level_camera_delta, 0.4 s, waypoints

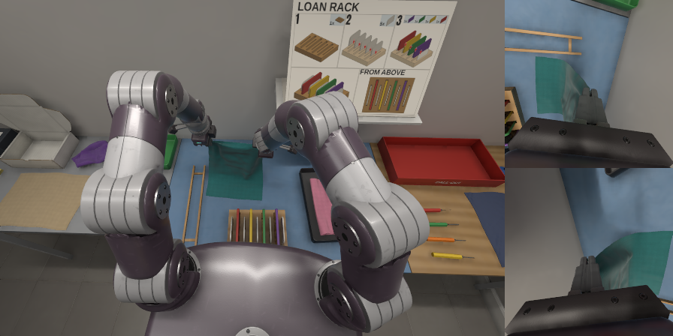R 51 663 523, 4 83 55, -7 55 -83, 2. L -169 660 542, 2 96 29, 8 -29 95, 2. Base. Head 5 57. Camera 1675, 0 84 54, 100 0 0

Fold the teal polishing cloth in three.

R501505505501500500498 L500505506501499500498 E501500
